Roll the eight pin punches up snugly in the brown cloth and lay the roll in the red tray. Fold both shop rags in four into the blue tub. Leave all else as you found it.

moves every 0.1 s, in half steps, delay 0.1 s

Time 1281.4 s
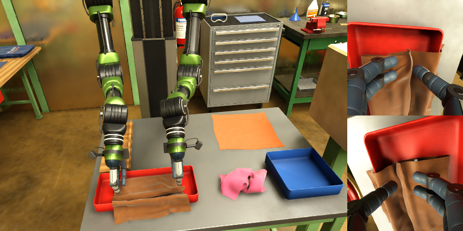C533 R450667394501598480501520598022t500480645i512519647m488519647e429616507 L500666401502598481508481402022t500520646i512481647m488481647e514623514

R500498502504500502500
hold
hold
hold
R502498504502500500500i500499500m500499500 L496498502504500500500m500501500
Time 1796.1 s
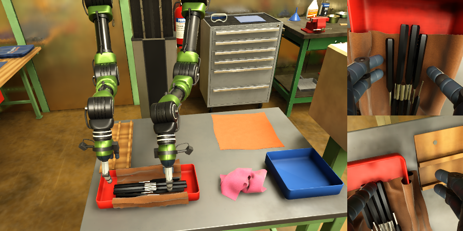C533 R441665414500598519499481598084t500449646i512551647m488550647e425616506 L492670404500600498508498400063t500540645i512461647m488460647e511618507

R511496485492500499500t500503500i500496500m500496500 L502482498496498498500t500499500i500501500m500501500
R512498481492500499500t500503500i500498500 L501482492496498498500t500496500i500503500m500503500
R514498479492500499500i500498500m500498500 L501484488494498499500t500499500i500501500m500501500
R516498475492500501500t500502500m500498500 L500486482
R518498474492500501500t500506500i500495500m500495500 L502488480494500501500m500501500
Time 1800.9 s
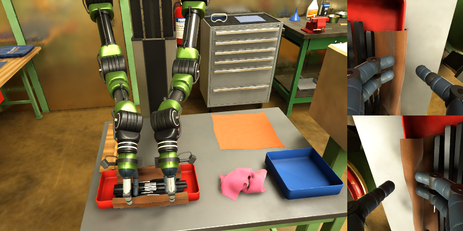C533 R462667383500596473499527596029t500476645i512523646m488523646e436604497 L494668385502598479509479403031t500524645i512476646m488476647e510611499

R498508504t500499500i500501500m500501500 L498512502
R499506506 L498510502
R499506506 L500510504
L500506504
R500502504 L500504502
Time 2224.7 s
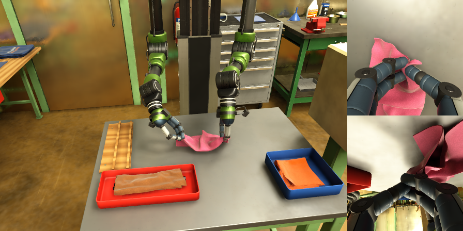C533 R502664454565569469542500591000t500499641i512503643m488503644e478612572 L549668458499600504498504400000t500508645i512495647m488496647e582611554

R497464508500498502500 L504466500496498504500
R497464508500498502500 L504464500496496504500
R497464508 L504464500496496504500
R497462508500498502500t500495505i500502504m500500503 L504464502498496504500
R497462508m500501503 L502462502499498506500
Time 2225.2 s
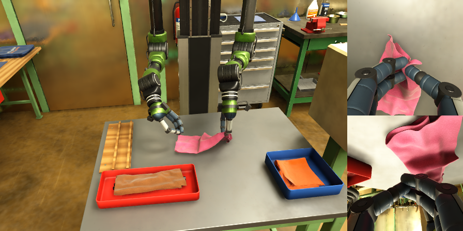C533 R501657455565570470541500591000t500499641i512503643m488503644e478612574 L549661457497600502500502400000t500508645i512495647m488496647e583611554

R499462508502498504500i500503502m500502501 L502464502499498506500
R499462508t500507497i500494497m500492496 L504462502497498506500
R499466508t500503499i500497499m500496499 L504466502
R499474506t500501499m500497499
L502486502
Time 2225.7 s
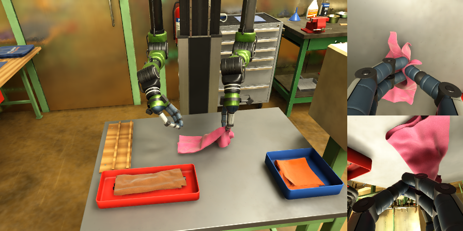C533 R501650456564572472540500591000t500496644i512504646m488504646e478612574 L550654457493600500502500400000t500508645i512495647m488496647e583612555

Ri500498499m500498499
hold
hold
hold
hold
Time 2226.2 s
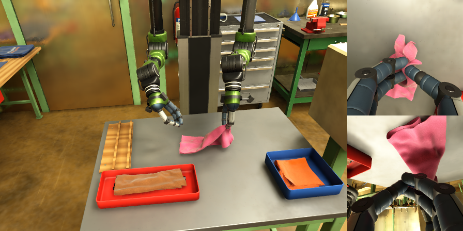C533 R501649456564572472540500591000t500495644i512504646m488503646e478612575 L550653457493600500502500400000t500508645i512495647m488496647e583611555

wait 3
R502502502503496510500t500501500i500499500m500499500
R504506500506492518500t500499500i500502500m500501500
R506512499508490525500t500489501i500512500m500511500
R508520497511488529500t500495501i500505500m500505500
R510526497511488531500t500489501i500511501m500512501
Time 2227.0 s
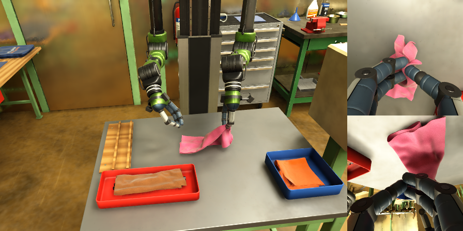C533 R501650456559577476537501593000t500492645i512507646m488506646e478612573 L550652457493600500502500400000t500508645i512495647m488496647e583611555

R512530497511486531500t500496500i500504500m500505500
R512530497511486529500t500489500i500511500m500512500
R510532499511488529500t500497500i500503500m500503500
R510530497509488529500t500492500i500508500m500508500
R510530499509486529500t500497500i500504500m500504500
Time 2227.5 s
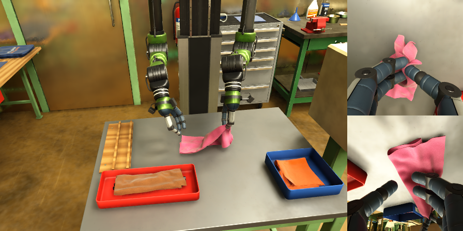C533 R503656456544589487529500596022t500480646i512519646m488519647e478612566 L550653457493600500502500400000t500508645i512495647m488496647e583611555

R510530497506486528500t500495500i500506500m500506500
R510530497506486528500
R510532497504486528500t500496500i500504500m500504500
R510530497504486528500t500497500i500503500m500503500
R510528499506486528500t500497500i500503500
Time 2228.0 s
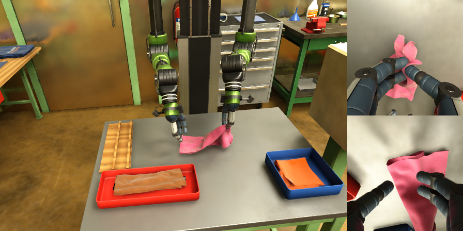C533 R504663455526596494520500598034t500474646i512525647m488525647e479612561 L550653457493600500502500400000t500508645i512495647m488496647e583612555

R508524499506486528500t500497500i500503500m500503500
R508518499506486528500m500502500
R506514499504486526500
R504506500504490518500
hold
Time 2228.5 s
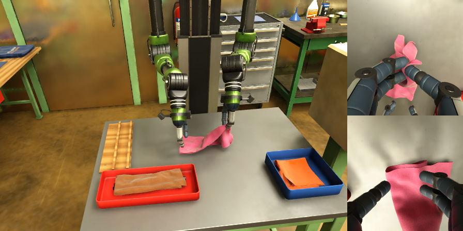C533 R505668455508600500510499599042t500470646i512529647m488529647e481611556 L550653457493600500502500400000t500508645i512495647m488496647e583612555

R500500502
hold
hold
hold
R500498500500514500500 L500500502499500506500
R502498500500528502500m500501500 L502500502499498510500
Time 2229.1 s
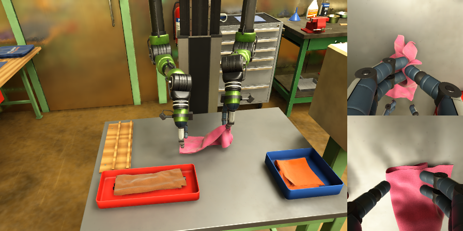C533 R505668455504600501508498600042t500470646i512529647m488529647e482611555 L550653457493600500502500400000t500508645i512495647m488496647e583612555

R504498500500540502500 L502500502499498516500
R506498497500544502500 L504500502499496516500
R508498495500544502500 L504500502500498518500
R507498493500544502500t500499500i500501500 L504502502498498518500
R509500493500544502500 L504502500498498518500
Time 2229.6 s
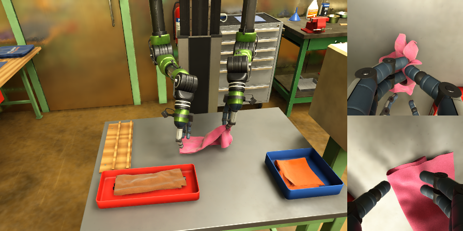C533 R506668454503600501534498594042t500470646i512529647m488530647e483611553 L551653457483599500503500400000t500508645i512495647m488496647e585612557

R509500493500546502500i500501500m500501500 L504502500498496518500
R511498493500546502500i500501500 L504502502499496516500
R511498493502546502500 L504504502499496516500
R511498493502544502500 L504504502499498516500
R509498493502544502500t500499500i500501500m500501500 L504504502500498518500
